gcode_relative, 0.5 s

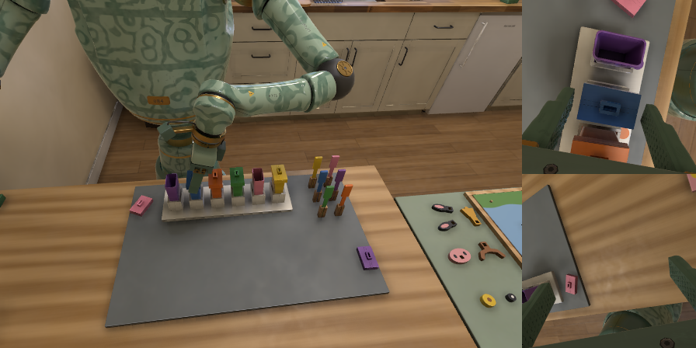R 427 -278 246, 30 37 -88, 0 -92 -39, 110. L 367 120 115, 2 -31 -95, -100 -8 0, 65. Base. Camera 850 251 626, -69 4 -72, 1 100 4

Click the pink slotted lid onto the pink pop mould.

T2 G91 G1 X1.0 Y-14.4 Z22.8 A1.7 B0.2 C-2.5 S65.4
